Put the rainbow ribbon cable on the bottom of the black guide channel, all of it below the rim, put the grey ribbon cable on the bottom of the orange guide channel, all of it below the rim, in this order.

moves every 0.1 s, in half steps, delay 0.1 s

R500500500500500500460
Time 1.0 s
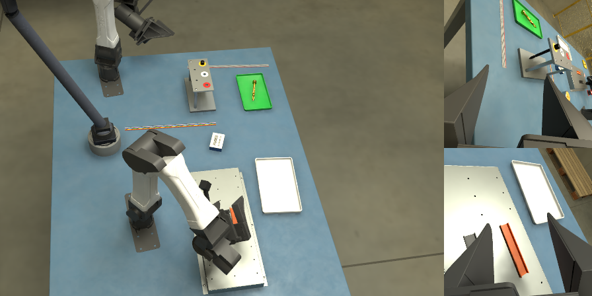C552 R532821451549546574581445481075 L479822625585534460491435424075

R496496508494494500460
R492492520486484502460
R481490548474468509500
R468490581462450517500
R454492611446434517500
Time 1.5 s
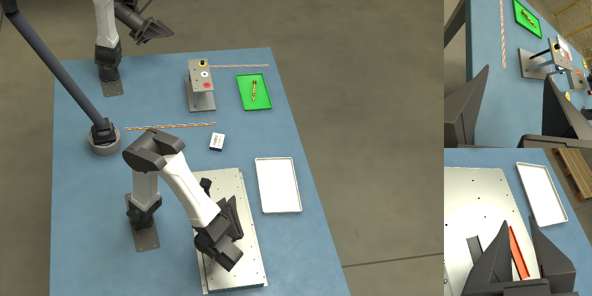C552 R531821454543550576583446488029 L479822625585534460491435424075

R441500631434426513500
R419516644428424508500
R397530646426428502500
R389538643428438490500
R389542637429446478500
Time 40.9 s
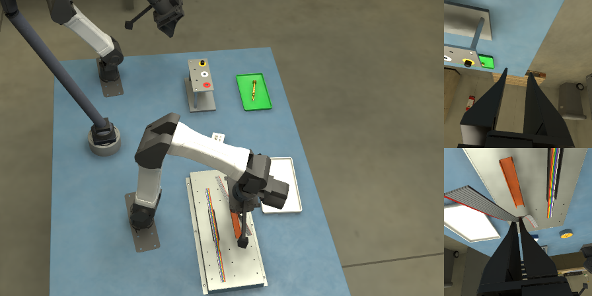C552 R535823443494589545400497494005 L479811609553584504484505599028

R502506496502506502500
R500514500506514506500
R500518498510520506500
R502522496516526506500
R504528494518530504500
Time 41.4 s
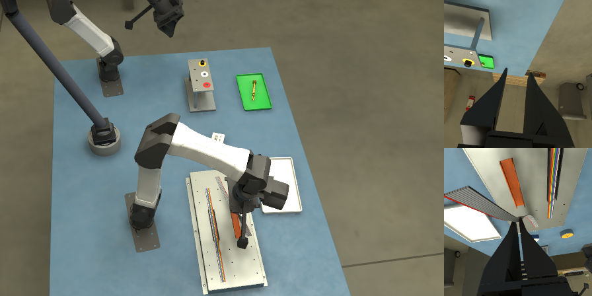C552 R536823442495589545400497495005 L479811609553584504484505599028

R504532492520530504500
R506532494518526502500
R506528496516520502500
R506524500
hold
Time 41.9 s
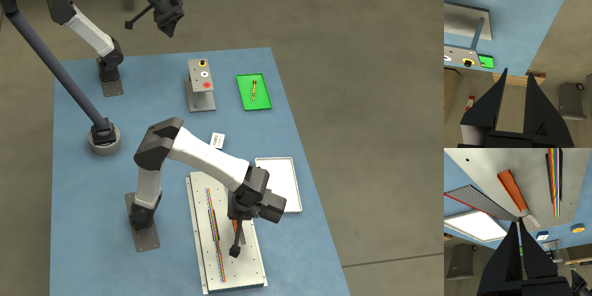C552 R536826440501585552400496509005 L479811609553584504484505599028

R504514504
hold
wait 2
R502518498506502502500
R504528490506500500500
R504540480
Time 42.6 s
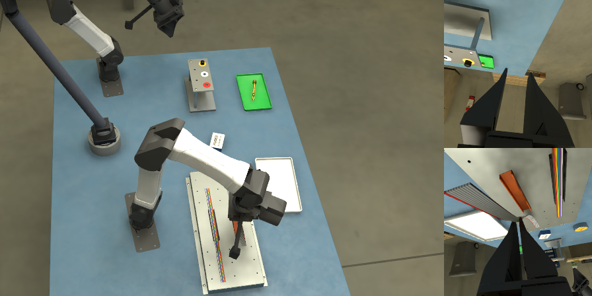C552 R536827440502585553401496510005 L479811609553584504484505599028

R505550470
R505550468
R505546470502498498500
hold
hold
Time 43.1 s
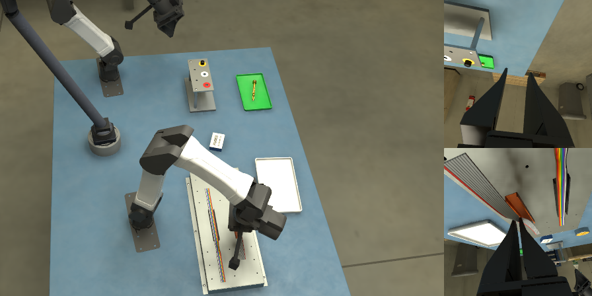C552 R537832435502584554401496511005 L479811609553584504484505599028

R502518494
hold
hold
R496522486498498504500
R494532478494498504500
R495542468492496504500
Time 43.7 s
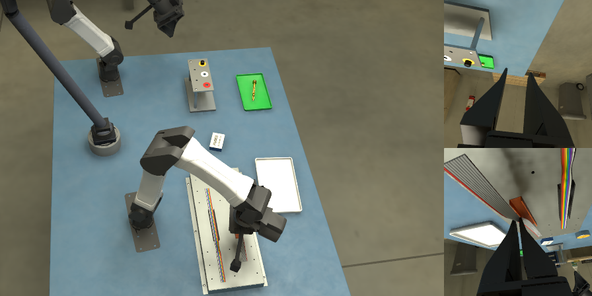C552 R538833435503584554401498510005 L479811609553584504484505599028

R495550460490496504500
R497550458490494504500
R497546462
R497536470492496502500
hold
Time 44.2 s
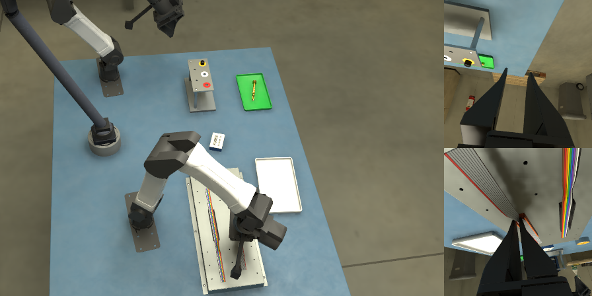C552 R538838430501586552400496509005 L479811609554584504484505599028

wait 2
L500494498
hold
R494516492498498502500
R494516492498498502523
hold
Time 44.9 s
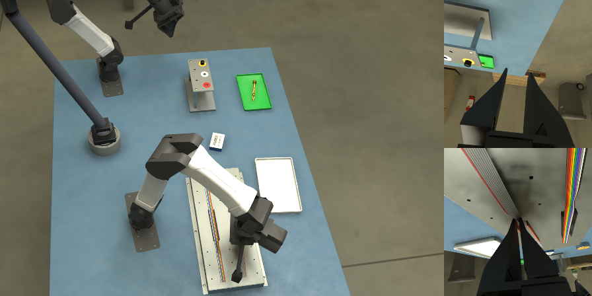C552 R538840429502587550400497509005 L479811609554584504484505599028

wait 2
R496500490498498500500
R502474486496498498500
R504446482496504494500
R504416480500514492500
R505390474500524486500
